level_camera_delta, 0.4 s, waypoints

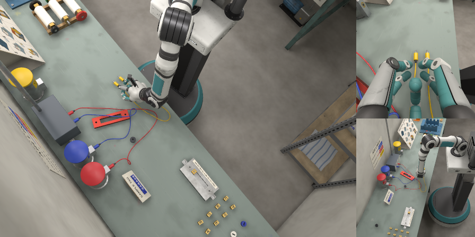R -60 1267 596, -59 66 47, 78 61 13, 27, tips 0 -25 147, 23 -8 146, 11 15 146, 12 -17 93, -18 -6 147. Base. Camera 1323, 15 93 33, 99 -16 0

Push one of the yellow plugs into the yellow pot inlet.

R483513514500500500501t500499500i500500500m501500500r500500500l500499499
